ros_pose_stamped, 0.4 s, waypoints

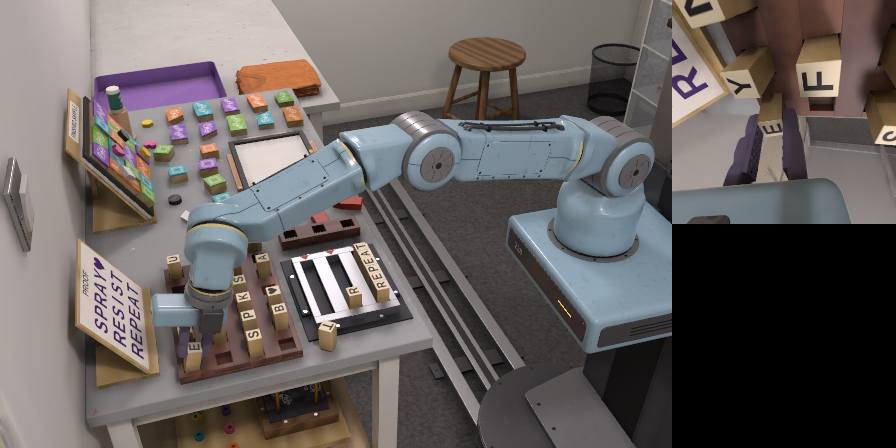R 811 150 31, 26 8 -96, -97 -3 -26, 21. Base. Camera 779 939 794, -18 -79 -58, -97 25 -3
pose: {position: {x: 0.8110, y: 0.1497, z: 0.0307}, orientation: {x: -0.715, y: 0.685, z: -0.065, w: 0.119}}
gripper: {position: 0.0206}
base: {forward: 0.0000, left: 0.0000, turn_left: 0.000}

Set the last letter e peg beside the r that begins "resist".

pose: {position: {x: 0.7975, y: 0.1459, z: 0.0877}, orientation: {x: -0.715, y: 0.686, z: -0.063, w: 0.117}}
gripper: {position: 0.0005}
base: {forward: 0.0000, left: -0.0001, turn_left: 0.000}
